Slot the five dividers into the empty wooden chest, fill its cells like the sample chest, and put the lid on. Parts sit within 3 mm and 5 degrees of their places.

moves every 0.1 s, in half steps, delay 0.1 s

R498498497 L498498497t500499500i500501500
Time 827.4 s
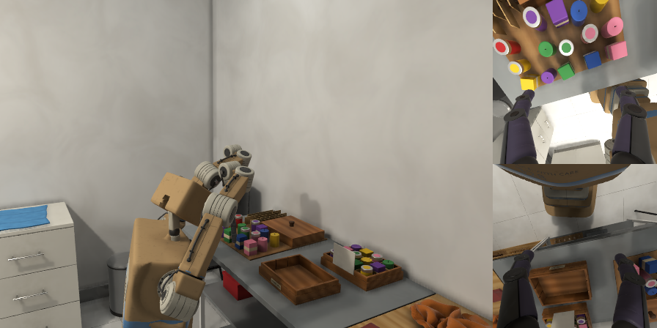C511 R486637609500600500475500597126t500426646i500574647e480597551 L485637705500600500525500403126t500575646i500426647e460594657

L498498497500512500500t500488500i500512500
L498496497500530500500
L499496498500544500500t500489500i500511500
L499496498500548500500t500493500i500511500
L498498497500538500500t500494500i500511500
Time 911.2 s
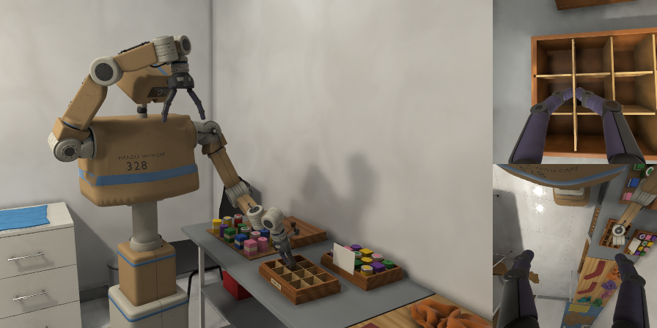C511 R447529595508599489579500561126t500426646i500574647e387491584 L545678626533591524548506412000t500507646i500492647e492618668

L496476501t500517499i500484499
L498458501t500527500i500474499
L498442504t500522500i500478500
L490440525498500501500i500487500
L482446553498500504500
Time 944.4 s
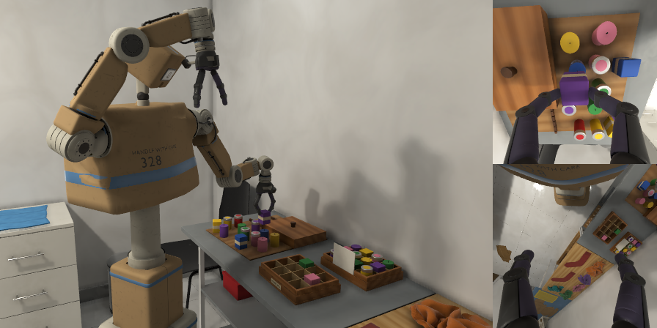C511 R474514559512599493549500587126t500426646i500574647e422476525 L523652712500600500415500447038t500527646i500473646e483598663

L524496388
L524496388498504501500
L524496388497504499500
L524498388e501506432
L524498391497502499500e499504441
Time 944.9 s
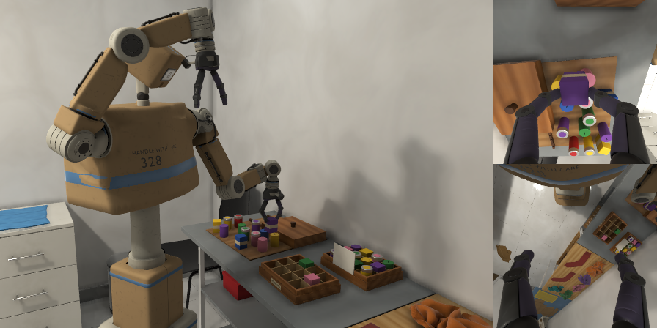C511 R474514559512599493549500587126t500426646i500574647e422476525 L530651683500600500414500450038t500527646i500473646e484604641

L524496388498504501500e495502446
L523496389e491502453
L523496389499504498500e492500459
L524498391
L523502394497504499500
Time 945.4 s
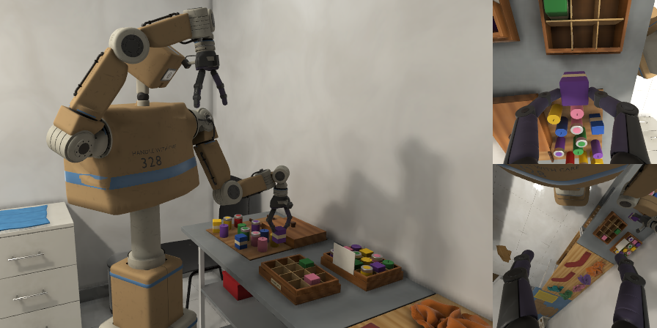C511 R474514559512599493549500587126t500426646i500574647e422476525 L537651654500600500412500452038t500527646i500473646e481605626

L520512403
L513520432
L506522462
L502518484499502498500
L498512497
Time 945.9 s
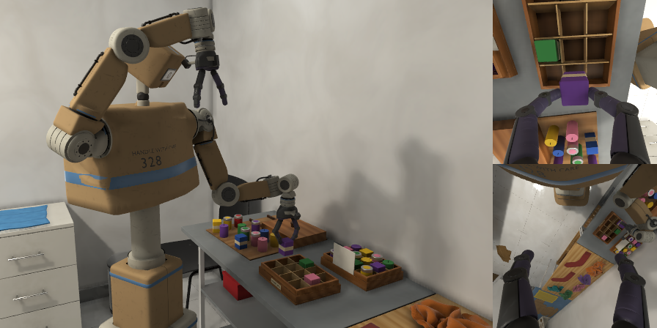C511 R474514559512599493549500587126t500426646i500574647e422476525 L542656633500600500411500454038t500527646i500473646e480605624

L496506501
hold
hold
hold
hold
hold
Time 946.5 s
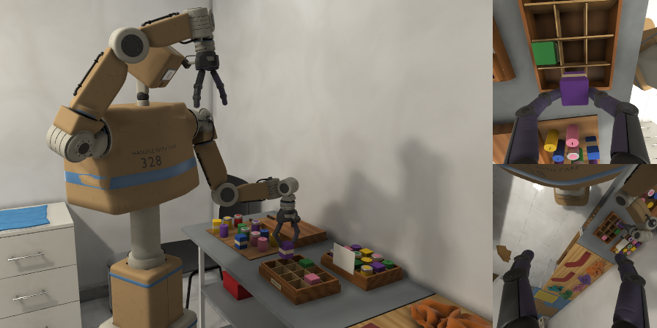C511 R474514559512599493549500587126t500426646i500574647e422476525 L542658633500600499411500454038t500527646i500473646e479606626

L498496501
hold
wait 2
L496508501
L497522502500498500500
L497540502
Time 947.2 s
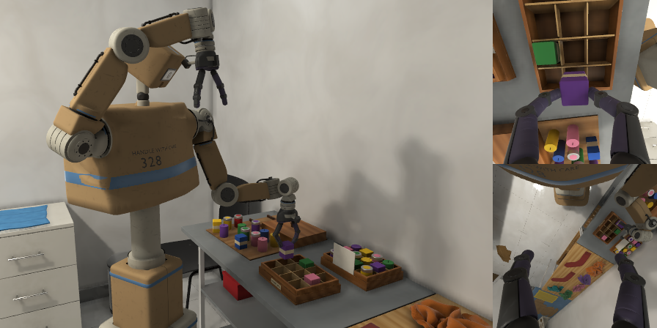C511 R474514559512599493549500587126t500426646i500574647e422476525 L542659633500600499411500454038t500527646i500473646e479606627

L497552499
L497554499
L496546501
L496530501
L497514499
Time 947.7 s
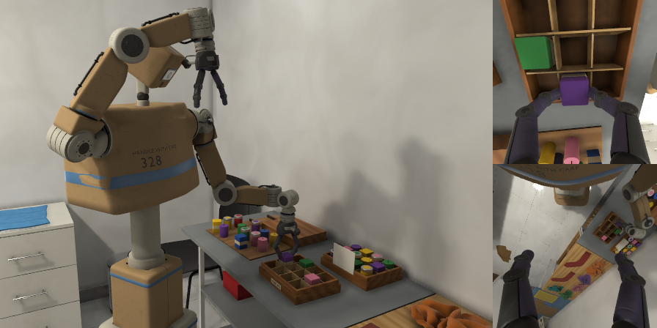C511 R474514559512599493549500587126t500426646i500574647e422476525 L542672633500600500411500454038t500527646i500473646e478606637

hold
hold
hold
L497498499t500483495i500525492
Lt500494499i500509498
Lt500501500i500499500
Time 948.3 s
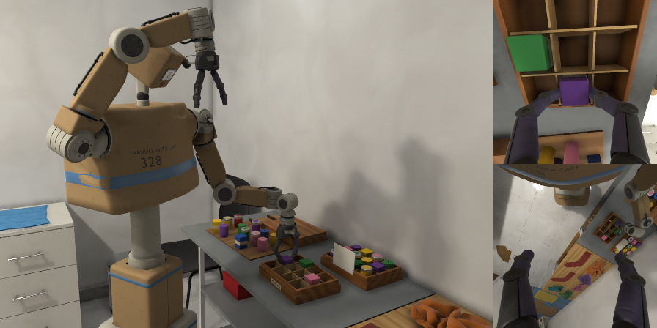C511 R474514559512599493549500587126t500426646i500574647e422476525 L542674633500600499411500454038t500527646i500473646e478606639

Lt500503500i500497500
Lt500505500i500495500
Lt500506500i500495500
Li500494500
Lt500502500i500494501
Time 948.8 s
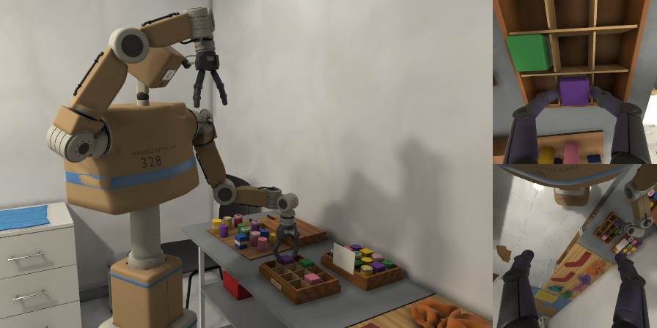C511 R474514559512599493549500587126t500426646i500574647e422476525 L542674633500600499411500454048t500533646i500469646e478606639

L497492499i500497500
L499470498i500500501
L496450501i500501500
L483442518499492498500
L469444540498482497500i500501500
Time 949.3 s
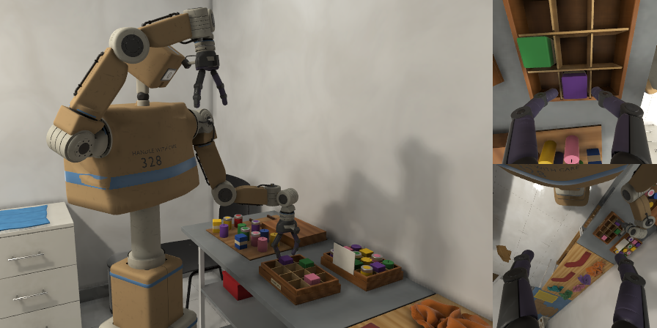C511 R474514559512599493549500587126t500426646i500574647e422476525 L541668634501600499412500453053t500534646i500465647e478607635

L451460564496476498500e481504457
L438478580496474498500
L434490589496472498500
L431494591496472498500
L431496591496472498500
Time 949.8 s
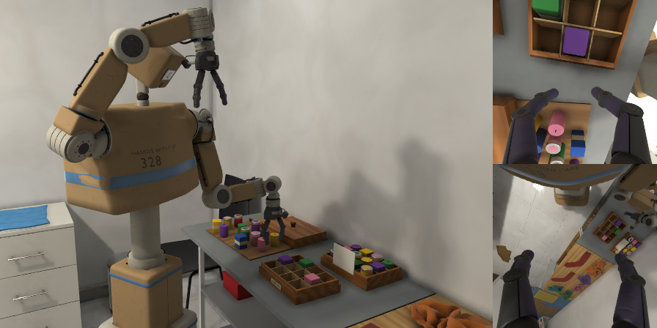C511 R474514559512599493549500587126t500426646i500574647e422476525 L528661652504600495424500435052t500534646i500466647e472608625

L431496591498472497500
L434496592499472496500
L434496592499472496500
L434496592497474495500e524496530
L435496591497472495500e528496542
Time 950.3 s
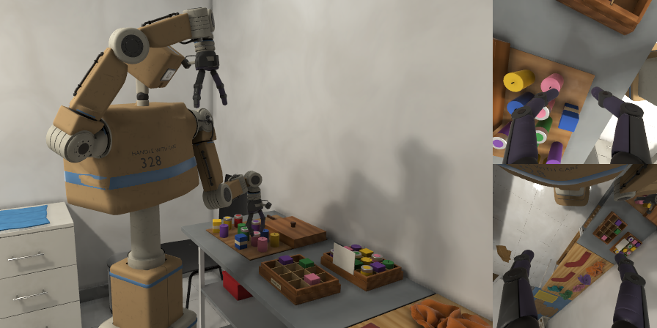C511 R474514559512599493549500587126t500426646i500574647e422476525 L511661675509599493442500418052t500534646i500466647e473608624

L434496592499472496500e520498552
L434496589499474496500
L432494590499472496500
L432494590499472496500
L432496590499472496500
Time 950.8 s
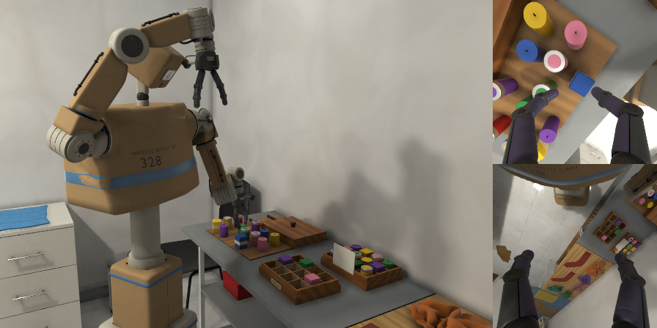C511 R474514559512599493549500587126t500426646i500574647e422476525 L495661699516599493464500407052t500534646i500466647e478606637

L432496590501472494500
L433496587501474494500
L433496587499474496500
L433496587501472494500
L433498587501472494500
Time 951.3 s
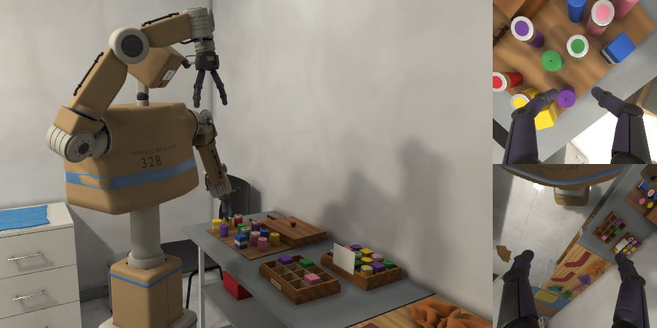C511 R474514559512599493549500587126t500426646i500574647e422476525 L478661722522597497487499401052t500534646i500466647e471605657

L433502587501472494500
L437508582501474494500
L453518560502480496500
L470526534503486498500
L486524512
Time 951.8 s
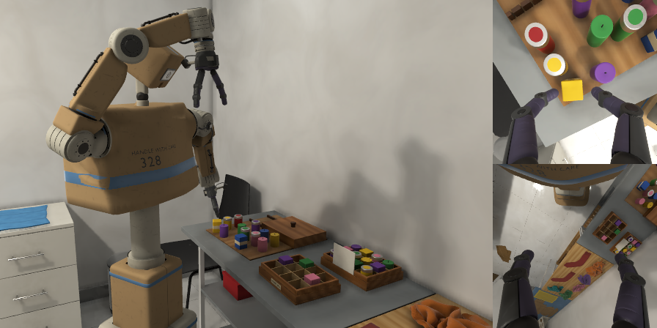C511 R473514559512599493549500587126t500426646i500574647e422476525 L464665742527596502509499400052t500534646i500466647e458598675

L494516502
L499506498
hold
hold
hold
hold
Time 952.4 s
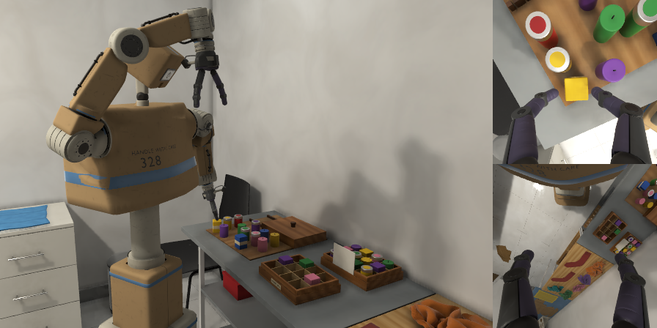C511 R474514559512599493549500587126t500426646i500574647e422476525 L463668743527596503511500401052t500534646i500466647e455597677

hold
L499498496
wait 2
L499496498
hold
L499498498
L498510497
L498522497500498500500
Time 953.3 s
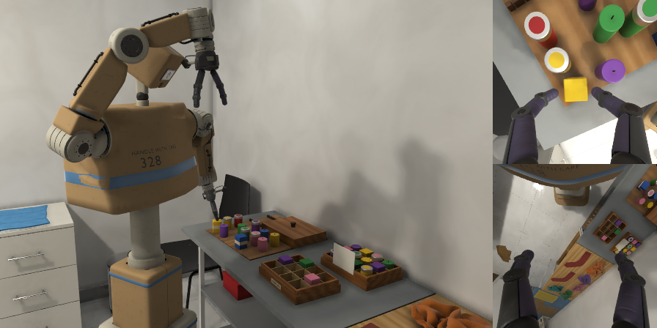C511 R474514559512599493549500587126t500426646i500574647e422476525 L463669743527596503511500401052t500534646i500466647e455597676

L499526496
L498522497
L498512497
L499502498
hold
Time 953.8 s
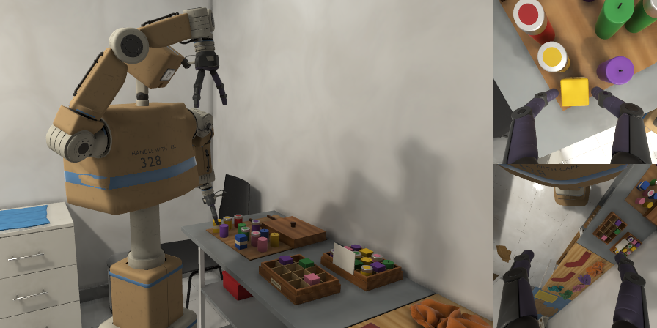C511 R474514559512599493549500587126t500426646i500574647e422476525 L463675743527596503512500401052t500534646i500466647e453597677

hold
Lt500495500i500505500
hold
Li500505500
Lt500495500i500505500
Lt500495500i500505500
Lt500499500i500501500
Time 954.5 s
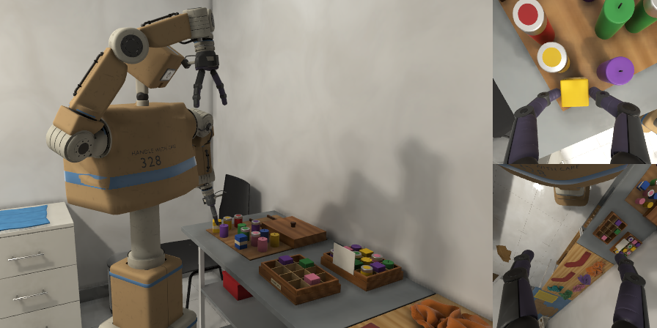C511 R474514559512599493549500587126t500426646i500574647e422476525 L463675743527596503512500401042t500529646i500471647e453597677

Lt500493498i500513496
Lt500484495i500525491
Lt500478492i500533486
L497496499i500531488
Lt500478492i500532488e518498502
Le530498502
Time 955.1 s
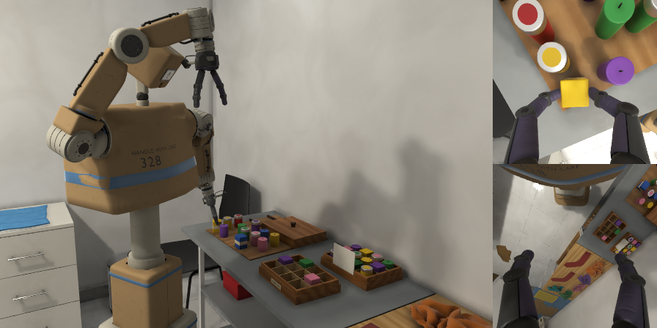C511 R474514559512599493549500587126t500426646i500574647e422476525 L463675743527596503512500401038t500527645i500473646e453597677

Le531496503
Le524492508
Le522490512
Le519484518
L499494498e517482522
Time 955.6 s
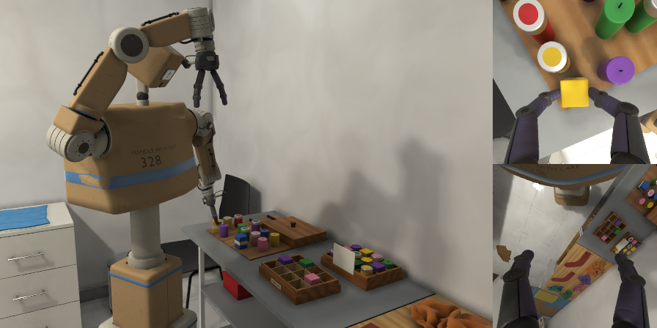C511 R474514559512599493549500587126t500426646i500574647e422476525 L463675743528596504512500401038t500527645i500473646e460596678

L499476498e515488512
L498452497e512500499
L498424497e505508489
L499404496
L511410481498498501500
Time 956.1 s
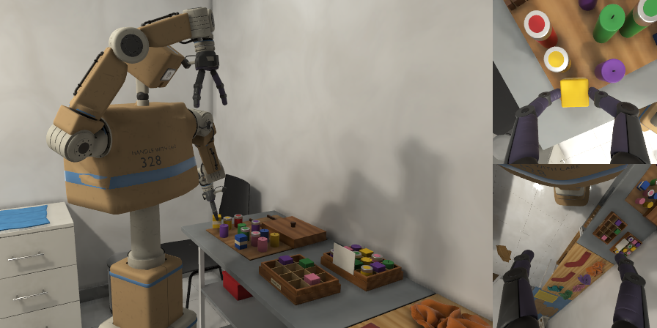C511 R474514559512599493549500587126t500426646i500574647e422476525 L463666743527596504512501401038t500527645i500473646e464595678

L526434459497496499500
L544460433499494498500
L556478415499494498500
L563490406497494499500
L563496403497494499500
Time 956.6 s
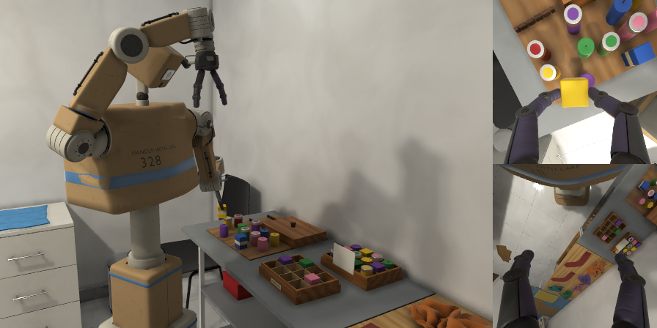C511 R474514559512599493549500587126t500426646i500574647e422476525 L472652731527596505515501401038t500527645i500473646e462604664

L560498403499494498500
L559498404499494498500
L557498405499492498500
L555498406499492498500e480510427
L556498403499494498500
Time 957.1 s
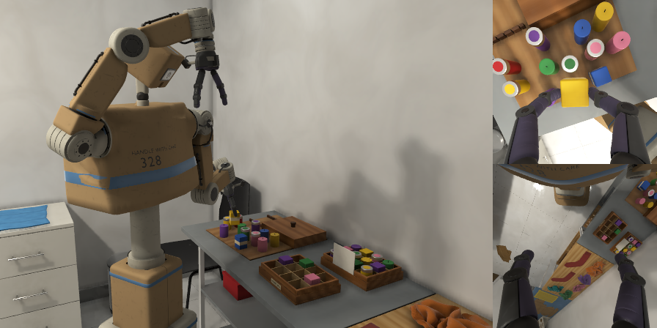C511 R474514559512599493549500587126t500426646i500574647e422476525 L488651706526596507522501402038t500527645i500473646e458610642

L556496403499494498500
L553496403499494498500
L553496405499494498500e448496484
L555496402499492498500
L552496401499492498500
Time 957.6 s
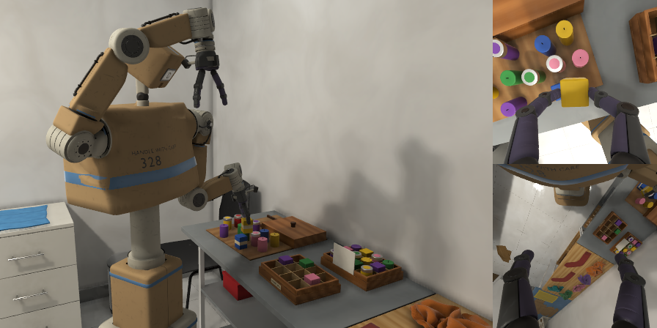C511 R474514559512599493549500587126t500426646i500574647e422476525 L503651681526596508528501404038t500527645i500473646e446610630

L552496401499494498500
L552496401499494498500
L551496399499494498500
L548496399497494499500
L547496397497494499500
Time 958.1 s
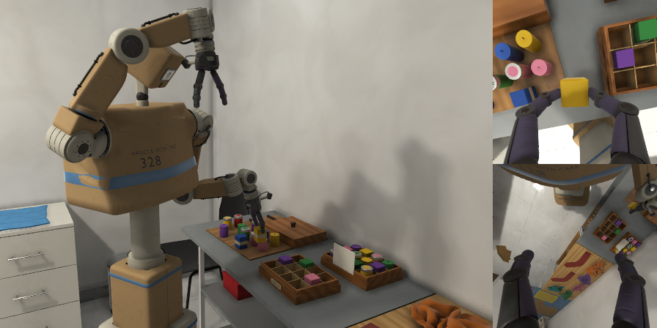C511 R474514559512599493549500587126t500426646i500574647e422476525 L517652656525596510534501406038t500527645i500473646e438608648

L546494400499494498500
L547494397499494498500
L546494400499492498500
L546494400498492501500
L546494400498494501500
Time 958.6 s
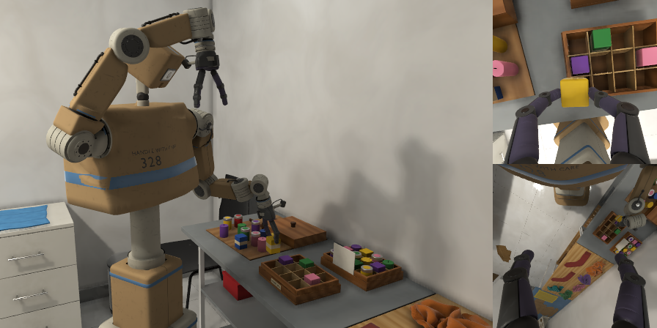C511 R474514559512599493549500587126t500426646i500574647e422476525 L529652629525596512540501408038t500527645i500473646e460606659

L546498400499494498500
L542502400499494498500
L534510420499494498500
L520518444
L509520470500498500500
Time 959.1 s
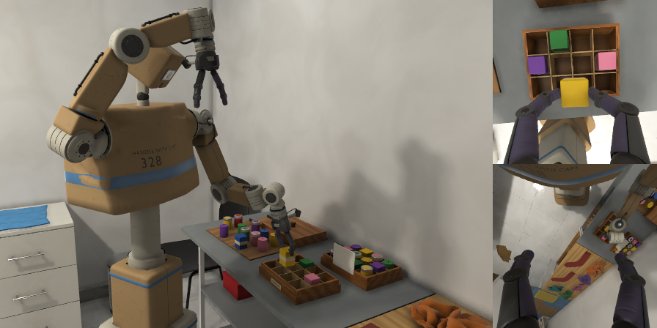C511 R474514559512599493549500587126t500426646i500574647e422476525 L541653604524596513545501411038t500527645i500473646e479606643

L502516489
L500510500
L497504502
L496498501499500498500
L497496499
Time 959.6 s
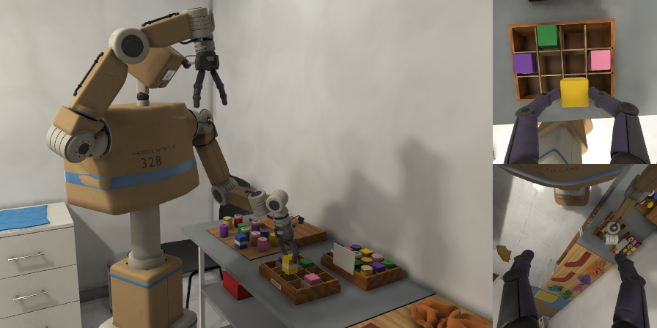C511 R474514559512599493549500587126t500426646i500574647e422476525 L542658600524596513546501411038t500527645i500473646e480606638

hold
hold
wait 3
L496496501
hold
hold
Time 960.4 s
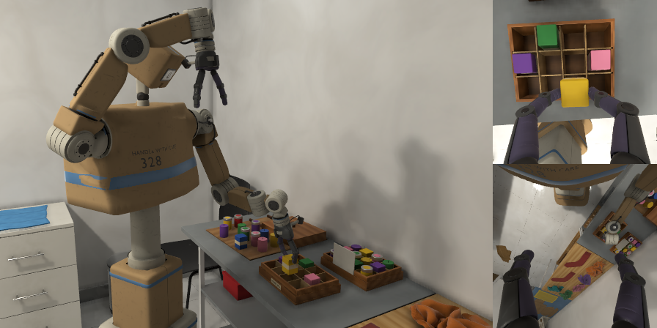C511 R474514559512599493549500587126t500426646i500574647e422476525 L542658600524596513546500411038t500527645i500473646e479606638

hold
L497508499
L497522499500498500500
L496540498
L496552498
L496554501
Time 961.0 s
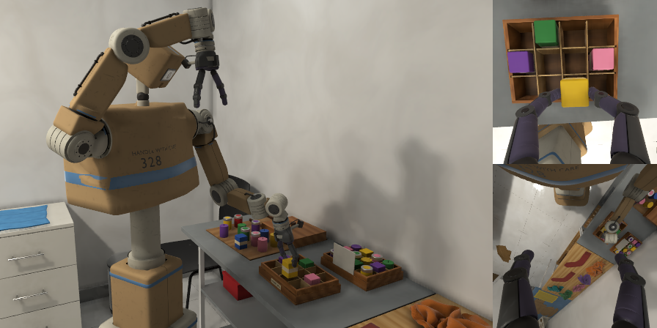C511 R474514559512599493549500587126t500426646i500574647e422476525 L542663600524596513547500412038t500527645i500473646e478606637

L496546501
L497530499
L499512498
L499502498
hold
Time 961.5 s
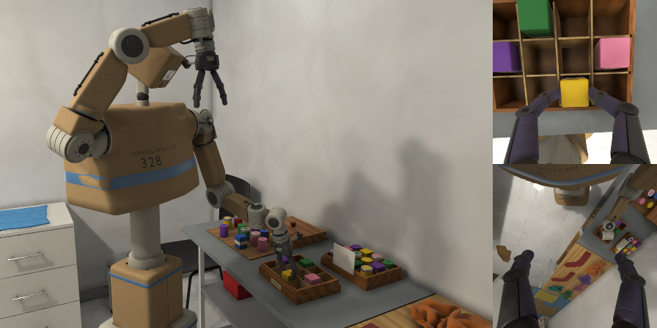C511 R474514559512599493549500587126t500426646i500574647e422476525 L542674600524596513547500412038t500527645i500473646e475607633

L497498499
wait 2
L497496499
hold
L499496498
hold
L499498498
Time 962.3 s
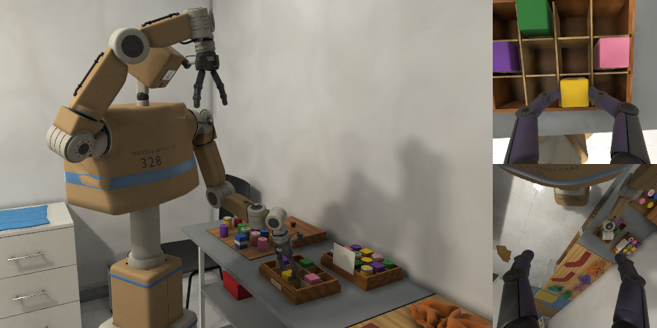C511 R474514559512599493549500587126t500426646i500574647e422476525 L542674600524596513547500412038t500527645i500473646e475607632

hold
hold
L497498499t500483495i500525492
Lt500494498i500509498
L497498499500500500500t500501500i500499500
Lt500503500i500497500
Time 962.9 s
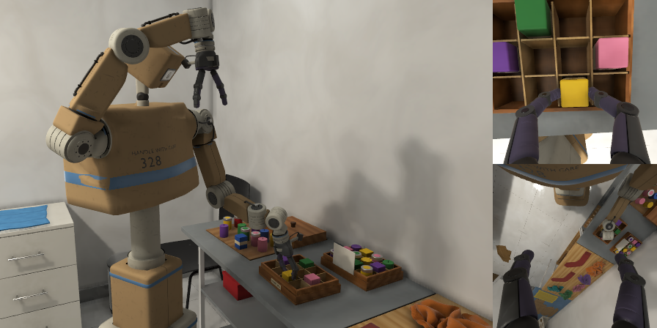C511 R474514559512599493549500587126t500426646i500574647e422476525 L542674600524596513547500412038t500527645i500473646e475607632

Lt500505500i500495500
Lt500506500i500493500
Li500493500
Li500492501
L497494499i500492501
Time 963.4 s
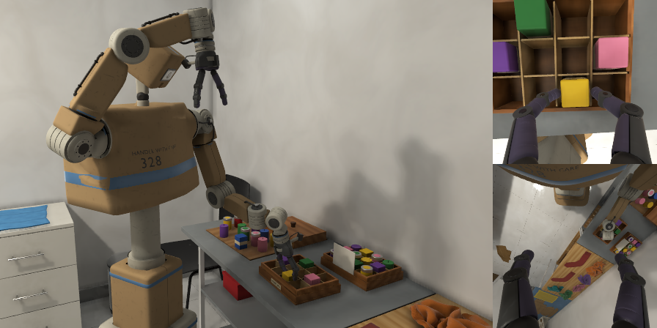C511 R474514559512599493549500587126t500426646i500574647e422476525 L542674600524596513547500412048t500534645i500470646e475607632

L497474499i500492501
L496450505i500492501
L492438524i500500501
L487442549501500497500i500503500
L481458580
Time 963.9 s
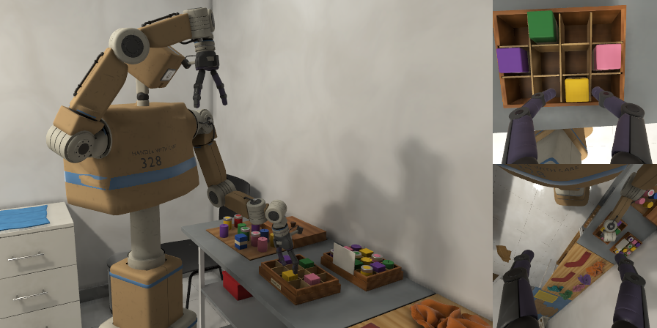C511 R474514559512599493549500587126t500426646i500574647e422476525 L542666602524596513547500412057t500535645i500461647e476607637

L476476602503500498500
L473490611503500498500
L475494610i500501500
L475498610502500496500
L475498610
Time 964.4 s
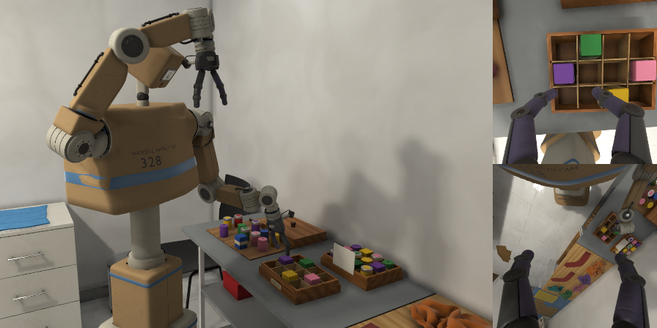C511 R474514559512599493549500587126t500426646i500574647e422476525 L536661627526596513547499411054t500535646i500465647e463608652

L475498610502500496500
L474498613505500497500
L473498616505500497500
L475496615
L474498613502498496500
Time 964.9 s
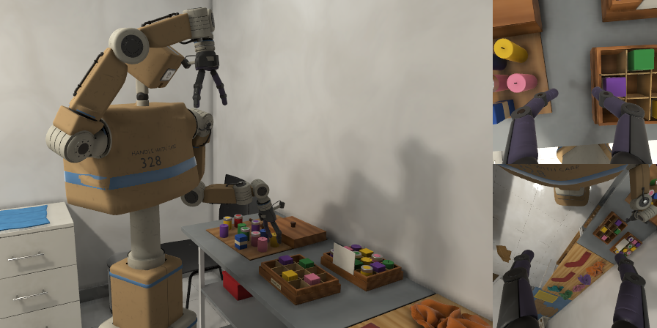C511 R474514559512599493549500587126t500426646i500574647e422476525 L531660656529595515546499411053t500535646i500465647e447610642

L473500611505498497500
L473500611505500497500
L472498614
L473500611502500496500
L475498610e565494541
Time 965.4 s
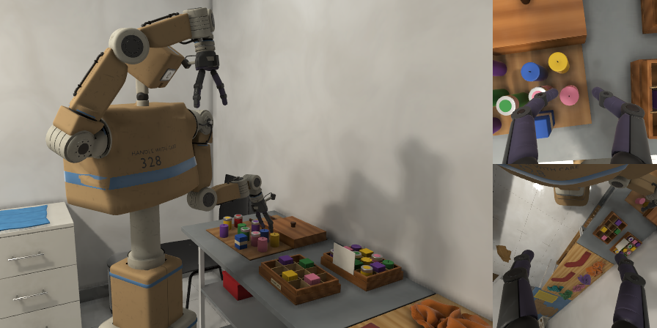C511 R474514559512599493549500587126t500426646i500574647e422476525 L524661686532593516546500411053t500535646i500465647e460610626

L475498610e554492563
L473496611503500498500e543488577
L475496610502500496500e533484583
L475496610502500496500
L475502610
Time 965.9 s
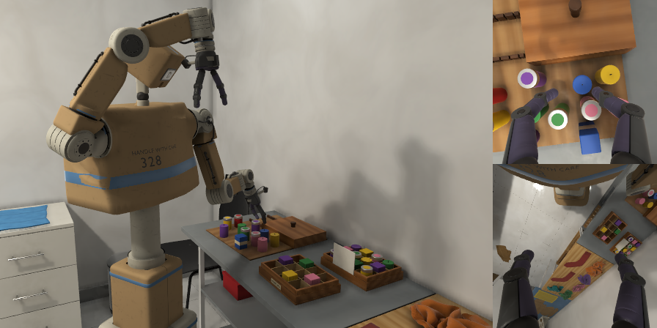C511 R474514559512599493549500587126t500426646i500574647e422476525 L518661716534592517546500411053t500535646i500465647e474607642

L474508606503498498500
L480518578503498498500
L486526545
L493524519
L495516503
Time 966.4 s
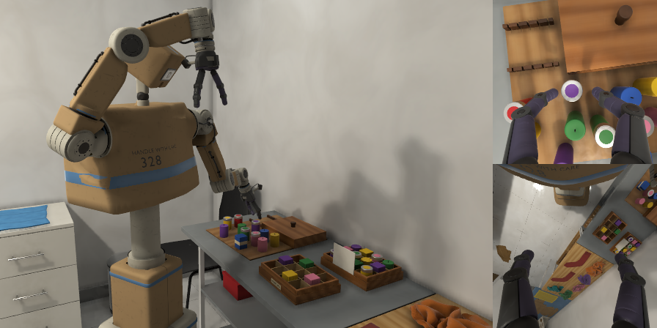C511 R474514559512599493549500587126t500426646i500574647e422476525 L513665739536592518546500411053t500535646i500465647e475601663

hold
hold
hold
L497512499
L496526501
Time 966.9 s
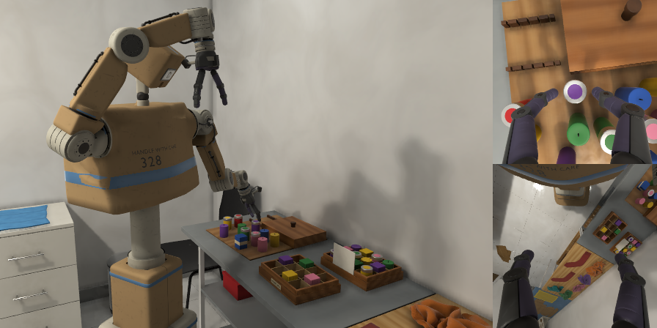C511 R474514559512599493549500587126t500426646i500574647e422476525 L513668739536591519547500412053t500535646i500465647e474601664

L494530499
L496522498
L496512498
hold
hold
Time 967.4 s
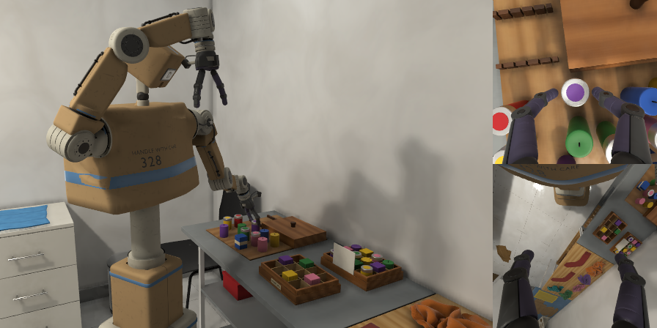C511 R474514559512599493549500587126t500426646i500574647e422476525 L512674739536592519547500412053t500535646i500465647e473600666

hold
hold
hold
L499496498
L501496497
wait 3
Lt500496501i500505500
hold
